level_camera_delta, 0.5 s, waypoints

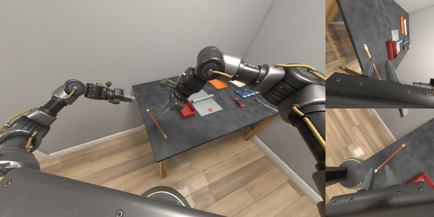R 16 408 365, -46 89 9, 0 -10 99, 30. L -201 471 513, 74 58 35, 66 -72 -20, 30. Base. Camera 633, 0 74 68, 100 0 0

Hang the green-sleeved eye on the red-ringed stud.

R488573478467559478500 L538536526466480523500 B500500500
